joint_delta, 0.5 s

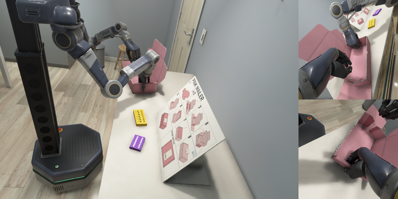R joints 23 45 -46 79 49 -101 -62, 492 -134 33, 2 -33 -94, -3 94 -33, 5, tips 16 36 123, 21 55 124, 4 56 124, -12 54 121, -28 56 109. L joints 45 41 -60 107 62 -79 -23, 464 72 131, 9 -16 -98, -48 86 -18, 2, tips 16 -40 122, 21 -57 124, 4 -58 124, -13 -61 122, -28 -63 109. Torso joints 553. Base. Camera 118 -1091 660, 34 75 -56, 94 -32 15

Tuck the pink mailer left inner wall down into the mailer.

R498500495498494498504496t504537480i498478488m500494498r501496498l500500500 L491608558261741381143510t499507502i500497501m500498501r500500500l500500500 B500500500
